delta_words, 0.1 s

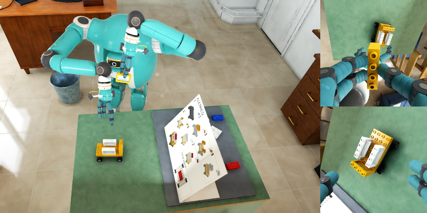R -187 924 716, 6 84 -54, -51 49 70, 100, tips 0 -59 145, 12 58 147, -12 58 147. L -103 720 814, -18 92 -35, 21 -31 -93, 9, tips 0 13 144, 12 -14 146, -12 -14 146. Base. Camera 1964, 6 75 66, 100 -8 0

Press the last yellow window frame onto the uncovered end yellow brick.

R right 13 down 43 near 13 tipnear 4 cw 10 tipright 5 open 1t500500500i500500500m500500500 L left 39 up 2 near 32 tipaway 2 ccw 13 tipleft 6 close 9t500475487i500521490m500522489
